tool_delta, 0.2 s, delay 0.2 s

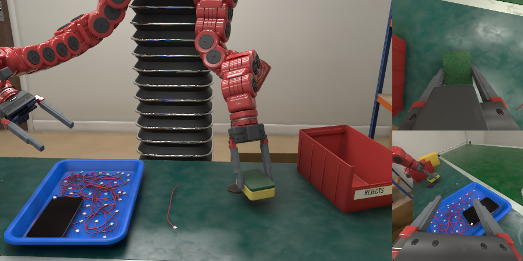R -328 347 858, 82 43 -38, -53 30 -79, 80. L 143 473 859, 15 88 -45, -95 1 -30, 64. Camera 524, 0 37 93, 100 0 0

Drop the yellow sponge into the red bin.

R500500500500500500500 L435477486489498518484
